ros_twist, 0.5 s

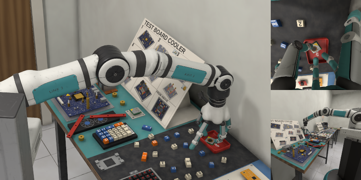R 344 -693 34, 2 -4 -100, -45 -89 3, 38, tips 0 -27 147, 110 -36 132, 16 21 146, -16 22 147, -113 -37 129. Base. Camera -953 -409 1085, 83 1 -56, 3 -100 4

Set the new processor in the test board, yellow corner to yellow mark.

twist: {linear: {x: -0.072, y: 0.112, z: 0.052}, angular: {x: 0.00, y: 0.03, z: 0.83}}
gripper: {position: 0.038}
thumb: {thumb_x: 0.000, thumb_y: 0.000, thumb_z: 0.000}
index: {index_x: 0.003, index_y: -0.001, index_z: -0.003}
middle: {middle_x: 0.000, middle_y: 0.000, middle_z: 0.000}
ring: {ring_x: 0.000, ring_y: 0.000, ring_z: 0.000}
little: {little_x: 0.000, little_y: 0.000, little_z: 0.000}
cmd_vel: {linear: {x: 0.000, y: 0.000}, angular: {z: 0.000}}
